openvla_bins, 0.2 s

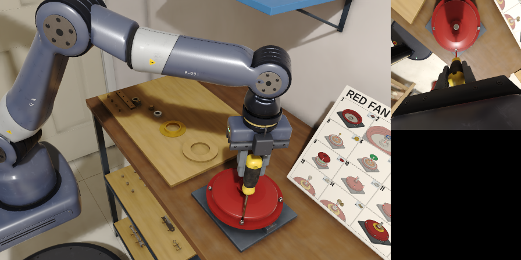R 114 80 701, -3 78 62, 99 -4 10, 31. Base. Camera 715, 3 -78 -62

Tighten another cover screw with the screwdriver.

127 128 127 131 56 72 50 128 128 128
